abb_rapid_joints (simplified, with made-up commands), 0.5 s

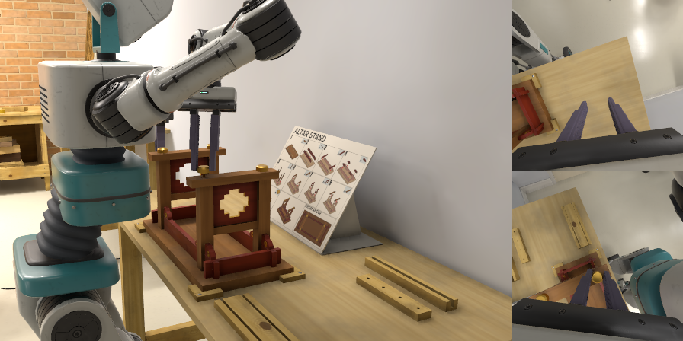R joints 128 42 -97 136 -49 96 32, 222 -191 259, -14 -22 -97, -85 52 0, 27. L joints 101 95 -93 125 -87 97 20, 311 419 159, 0 1 -100, 17 98 1, 49. Torso joints 340. Base. Camera -170 -1189 494, 45 86 -22, 89 -46 1
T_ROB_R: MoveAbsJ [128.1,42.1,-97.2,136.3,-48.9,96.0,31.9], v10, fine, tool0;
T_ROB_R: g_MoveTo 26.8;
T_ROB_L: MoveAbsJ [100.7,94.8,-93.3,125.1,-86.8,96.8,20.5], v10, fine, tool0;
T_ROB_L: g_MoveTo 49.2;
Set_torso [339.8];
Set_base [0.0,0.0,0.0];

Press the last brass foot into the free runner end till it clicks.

T_ROB_R: MoveAbsJ [127.3,42.1,-97.7,136.7,-50.0,95.5,32.1], v20, fine, tool0;
T_ROB_R: g_MoveTo 0.0;
Set_base [-0.1,0.0,0.0];
